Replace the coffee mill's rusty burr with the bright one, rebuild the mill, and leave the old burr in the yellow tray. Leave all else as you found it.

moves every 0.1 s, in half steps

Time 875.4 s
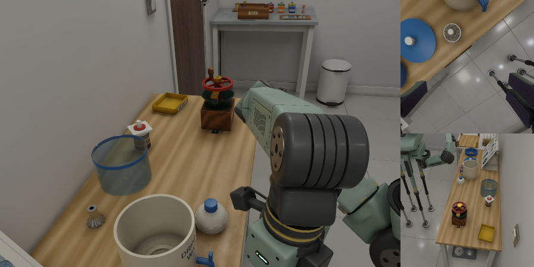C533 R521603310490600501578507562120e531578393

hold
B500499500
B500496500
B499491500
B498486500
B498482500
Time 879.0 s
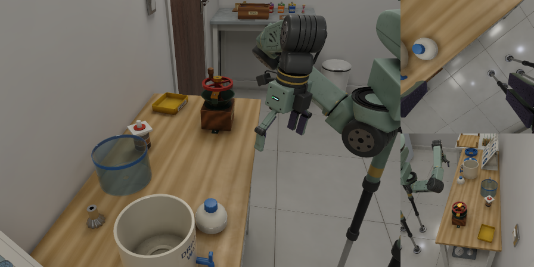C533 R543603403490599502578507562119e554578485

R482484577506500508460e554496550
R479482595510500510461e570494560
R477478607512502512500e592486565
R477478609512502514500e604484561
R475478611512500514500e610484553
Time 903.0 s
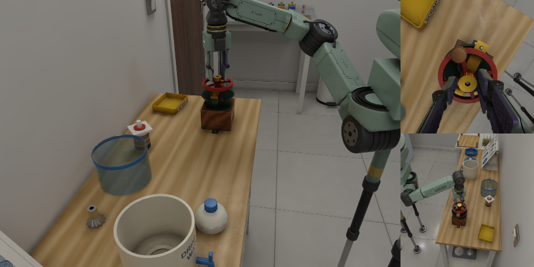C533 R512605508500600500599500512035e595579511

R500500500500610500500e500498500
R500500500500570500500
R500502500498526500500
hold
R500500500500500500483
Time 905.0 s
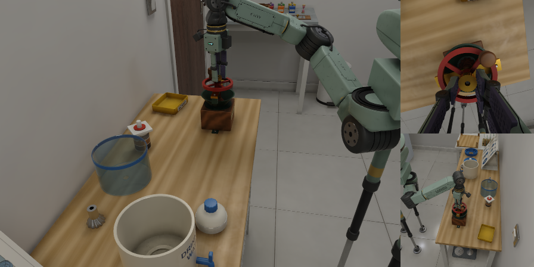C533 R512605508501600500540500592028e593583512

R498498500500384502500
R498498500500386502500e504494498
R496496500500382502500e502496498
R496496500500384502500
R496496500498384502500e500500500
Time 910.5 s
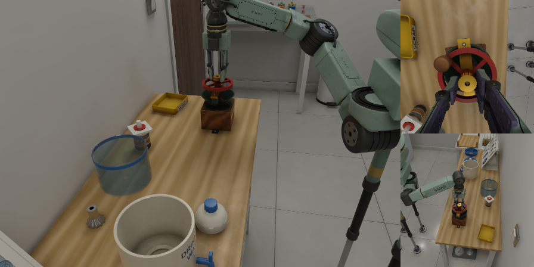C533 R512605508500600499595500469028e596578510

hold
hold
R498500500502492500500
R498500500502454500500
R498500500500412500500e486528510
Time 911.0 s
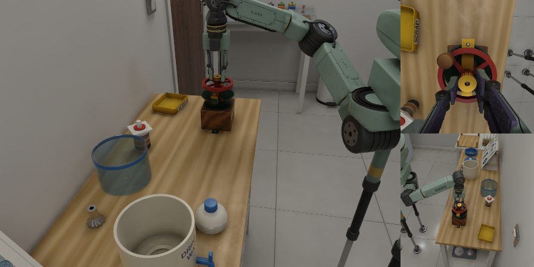C533 R512605508500600500599500489028e595579511

R498498500500390500500
R498498500500384502500e494510504
R498498500500382502500
R498498500500384502500e496504502
R498498500500384500500e500496498
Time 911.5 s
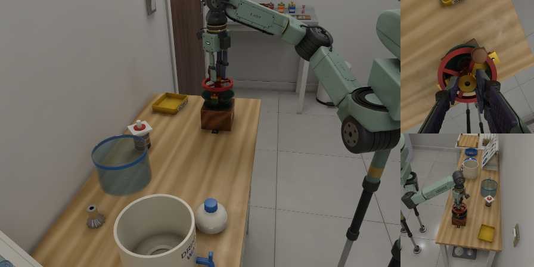C533 R512605508500600500562500579028e593583512

R498498500500384502500
R498498500498384502500e502494498
R498496500500386500500
R498496500500384502500e500494498
R498496500498382502500e500498500
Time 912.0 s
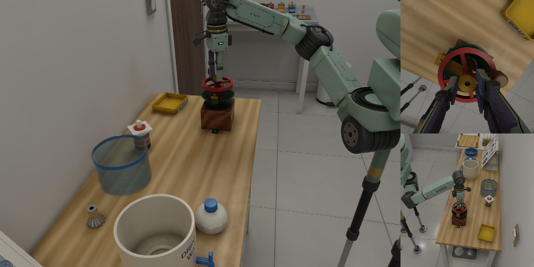C533 R512605508500600500465500594028e593583512

R498496500498386502500
R498496500500384500500e498498498
R498496500500384500500
R498494500500384502500e500494498
R498494500498384502500e502494498
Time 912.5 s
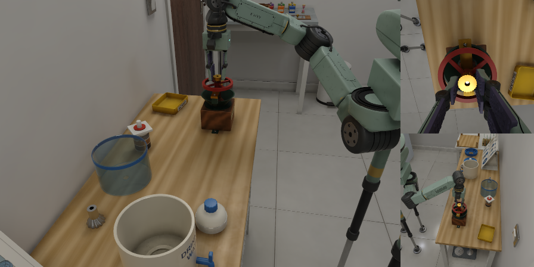C533 R512605508500600500402500518028e593583512

R498494500500382500500e498492496
R498494500500384500500e500494496
R498494500500384502500
R498494500500384502500e492508502
R498494500500384502500e494506502
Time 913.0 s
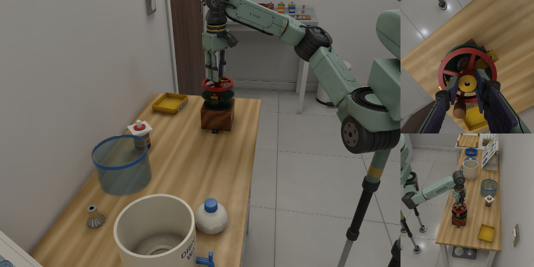C533 R512605508500600500433500426028e593584512

R498492500500382502500e498500500
R498492500500390502500e498500500
R498492500500430502500e498498498
R500498500500472500500
hold
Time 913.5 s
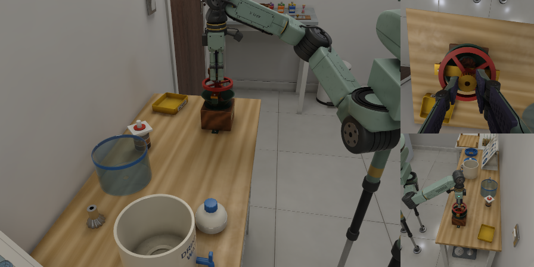C533 R512604508500600500489500401028e592584512

R500500500
R500496500
R498480502500504502500e500482492
R496460506502512504500e502466484
R491448518506536510500e505458480
R485450530508562516500e506470486
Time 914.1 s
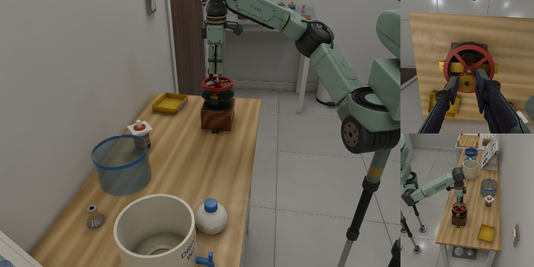C533 R511597509497600502477501403028e592578509

R481458543507580520500e502486494
R479466547503588522500e502492496
R478478549499594522500e498498498
R478488549497596520500e494500498
R476500549491598516500
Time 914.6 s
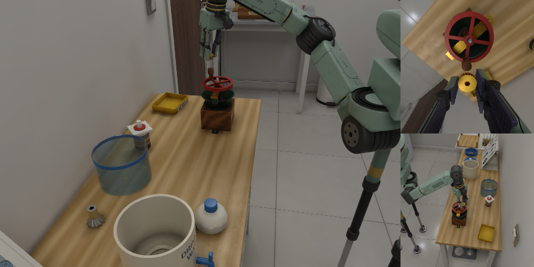C533 R506589521484598511415492448028e592576508

R478512549486598512500
R478526549484598508500
R479540547482596505500
R479562547480594499500
R481582543482586495500
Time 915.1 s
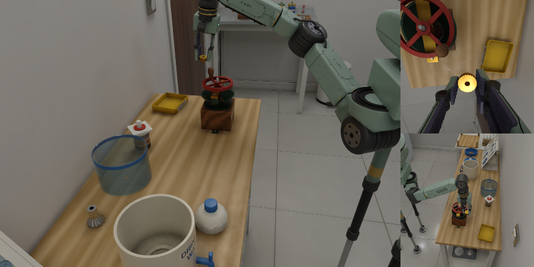C533 R500598534488599508407486533028e584579507

R483598535486574492500
R487604528488560490500
R493606520492544492500
R495610516494534494500
R496608510496522496500
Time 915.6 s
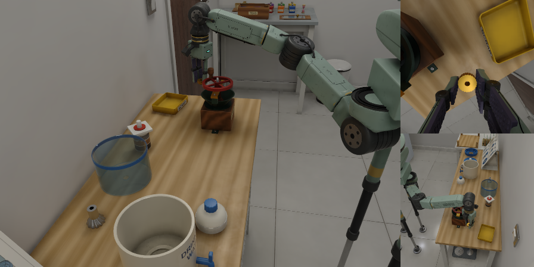C533 R497625541498600502434497575028e579591511

R496608506496516496500
R498592502
R500572502500504500500
R500550502
R500534500
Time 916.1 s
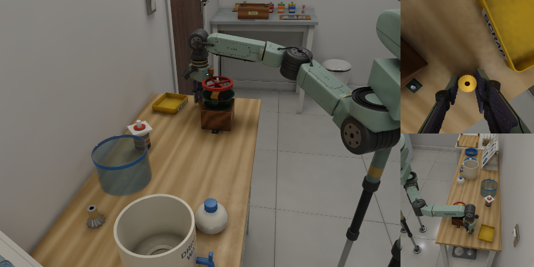C533 R496647542500600500441500580028e581601515

R500516500
R500504500500500500514
R500502500
hold
hold
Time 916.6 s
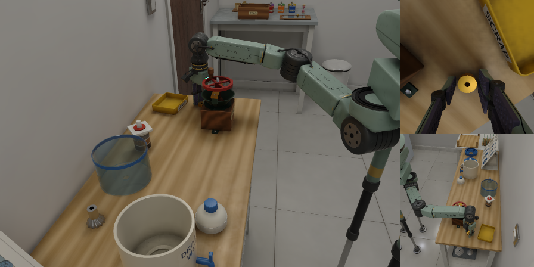C533 R496649542500600500441500580042e581602515

hold
hold
R500478500
R500454500
R500432500
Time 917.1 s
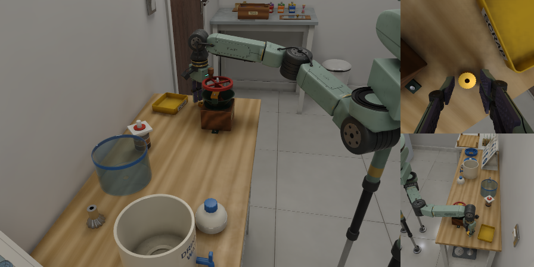C533 R496644542500600500440500580042e581600514

R500418498
R502402496502502502500
R504390494502506502500
R504386492502512504500
R504386486504516506540
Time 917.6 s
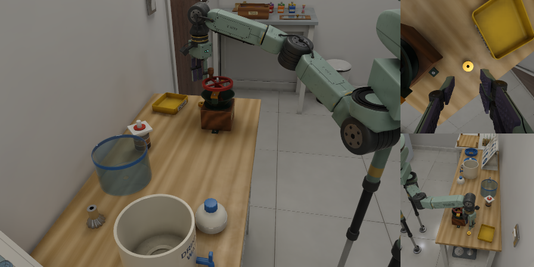C533 R497619541498600501444498583042e577588509

R509388480506522510540
R513392472508530514540
R519396463511542522540
R522406451511552530540e574460508
R526430441507560536540e579500528
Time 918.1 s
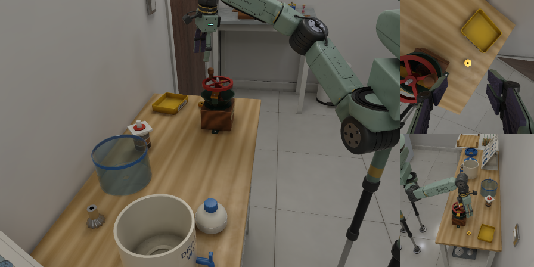C533 R501592532484598512474484595070e588575506

R528456437505566540540e573530538
R528484439501568544540e575544540
R528506437497566548532e581538533
R528532437494560550500e585540529
R528556439491556548500e579546526
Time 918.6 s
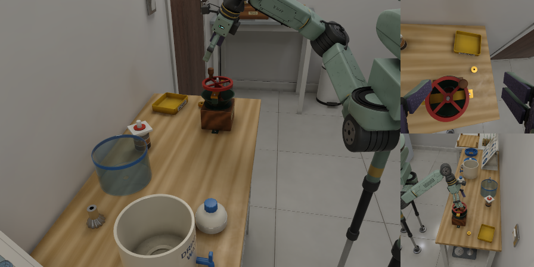C533 R508588516458585531537485592114e609583514

R522576451491544540500
R515582468491528528500
R507576484494514514500
R502566494496506506500
R500554498
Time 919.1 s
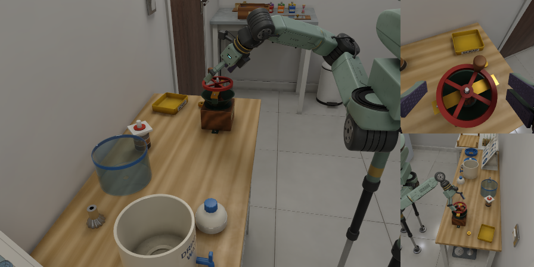C533 R511607508448576539560500580120e620594519

R500544500498500498479
R500526500
hold
hold
hold
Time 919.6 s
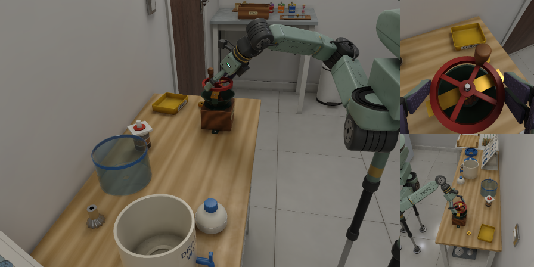C533 R511613508449577538560500580109e620597519

hold
hold
hold
R500480500
R500458500
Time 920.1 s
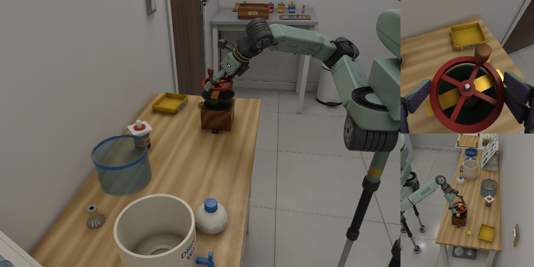C533 R511612508449577538560500580109e620596519

R500438500
R498432496502498500500
R491426478500494500500
R483428455500488500500
R472452427500482500500
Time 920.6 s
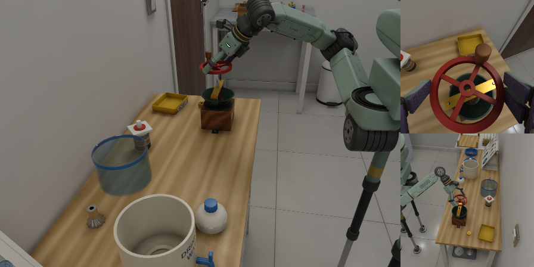C533 R509595504448577536557500582109e615587516

R463482407500478498500
R461516399500476498500
R463542407500476500500
R467562415500478500500
R472576427500482500500
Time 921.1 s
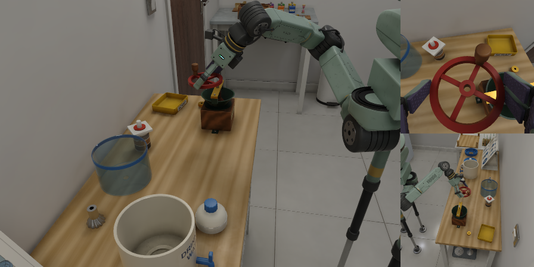C533 R500600480443578525539499592109e603585515

R476590439500484500500
R480600449498486502500
R485602460498490502500e478550513
R489604470500492500500
R493608478500494500500
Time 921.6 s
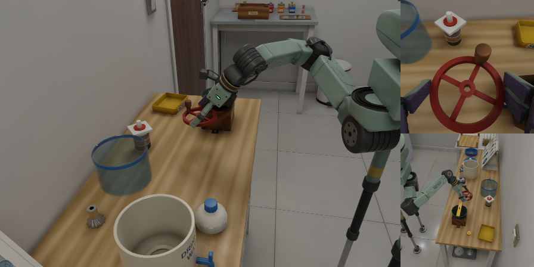C533 R495626468440578519529499596109e596596518

R496604486
R498592492500498500500
R500574496
R502552498
R502534500
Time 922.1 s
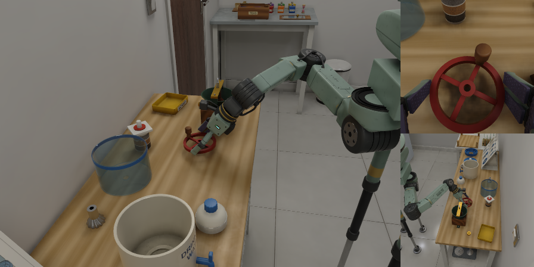C533 R494647466439577518527499596109e594606519

R502516500
R502506500500500500511
R500500500
hold
hold
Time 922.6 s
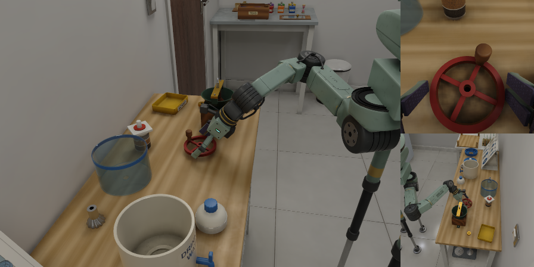C533 R494650466439577518527499596119e594607520

hold
hold
hold
R500478500
R500456500500500500460
R500432502500498500460
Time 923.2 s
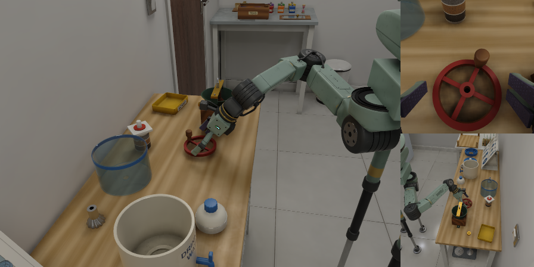C533 R494645466439577518527499596120e594605519

R502418504502496498460
R504404512506490492460
R509396520510484486460
R513392536515472480460
R517402545521458473460
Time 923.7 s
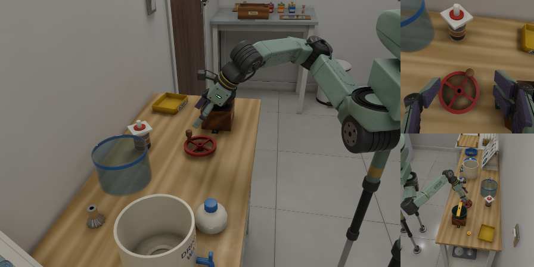C533 R496620470445582516514490599082e597593517

R522414557525446467460
R526424567527436461467
R528442569525430459500
R528458569521426459500
R528472571517424461500
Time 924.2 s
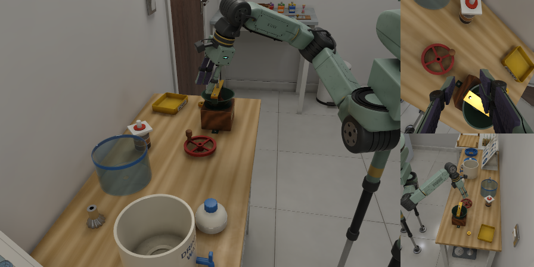C533 R503602486467594509454476585039e596586514

R530482575513422462500e484490493
R530496573509422464500e488484490
R528506571505422466500e492480488
R524522561501432472500e496488492
R519534547499446478500e496502500
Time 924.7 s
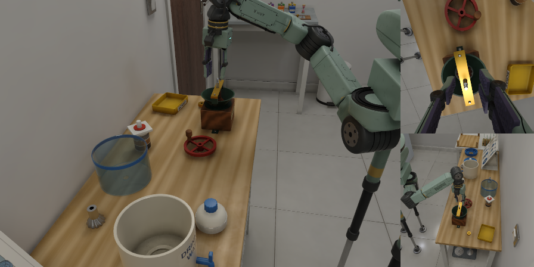C533 R510602504494600500406494535039e593583512

R513546528500470488500e506506506
R504552510e518502505
R500550502502498500500e518508507
R500544498502500500474e510512508
R500526500500500500500e506510506
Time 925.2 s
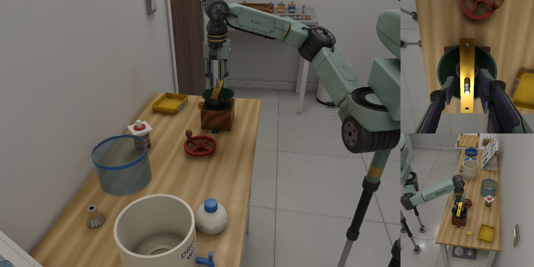C533 R512613508500600500402500521039e596585514

R500510500
hold
hold
hold
hold
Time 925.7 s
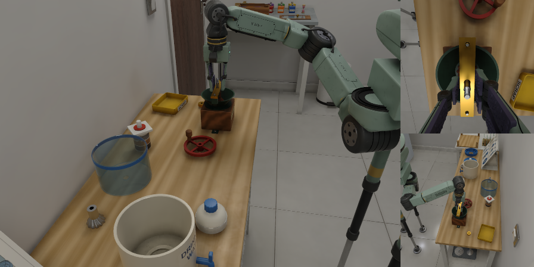C533 R512615508500600500402500522024e596586514

hold
R500478500
R500454500
R500438500
R502434498
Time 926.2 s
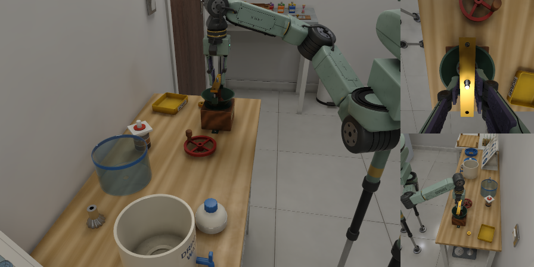C533 R512607508500600500402500522024e595582512

R505448484
R511466466
R522492437
R531510411e518508509
R535532399
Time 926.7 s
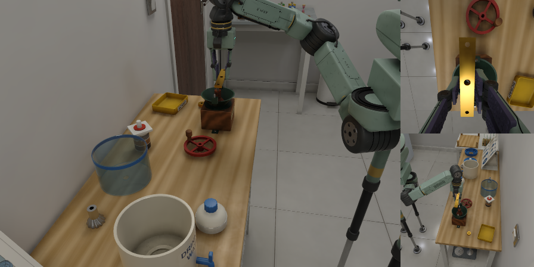C533 R516601496499600501402499522024e597579511

R535548401
R531566411
R528578421
R524592431
R520602443
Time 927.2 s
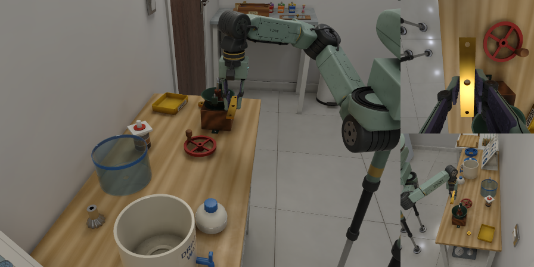C533 R523616475500600501402499522024e600584514

R513608460
R509610470
R505598482
R504578492
R502554498e504518506
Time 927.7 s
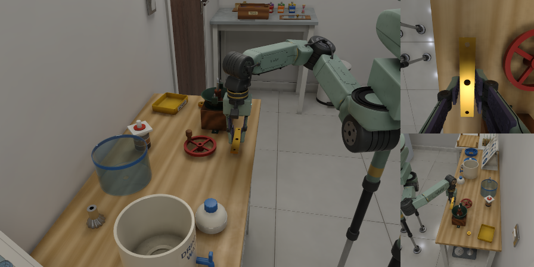C533 R526645467500600500402500522024e599595518

R502536500
R500518500
R500504500500500500516
hold
hold
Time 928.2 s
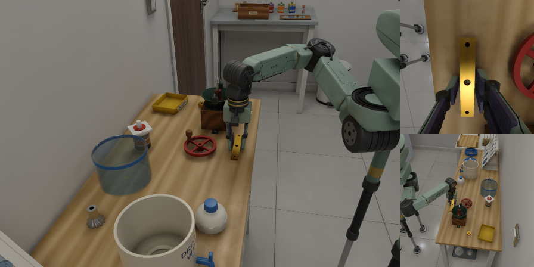C533 R526650466500600500402500522031e600596518

hold
hold
hold
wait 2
R500480500
R500458502500502500500
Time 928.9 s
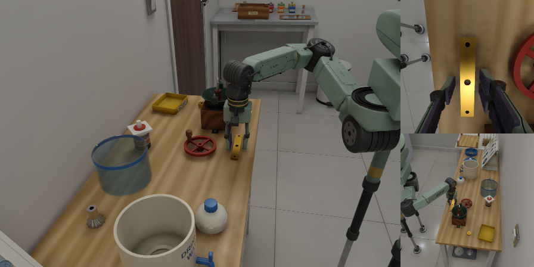C533 R526649466500600500402500522040e600596518

R498436508502510504500
R494424514504520508500
R491412528508540514500
R487406540509558520500
R484402551509572526500e532466489
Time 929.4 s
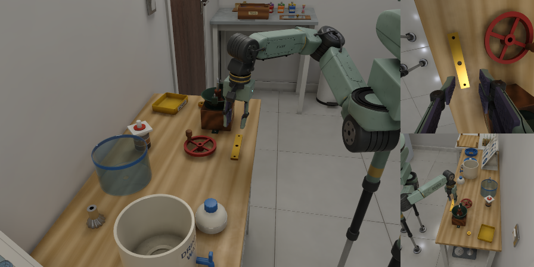C533 R524628472491599506412489546040e605584515

R482404555507578530500e516500502
R482414557503578534500e518502501
R482420559501578536500e524490497
R482424559497578540500e522492497
R482432557495576542500e516504503
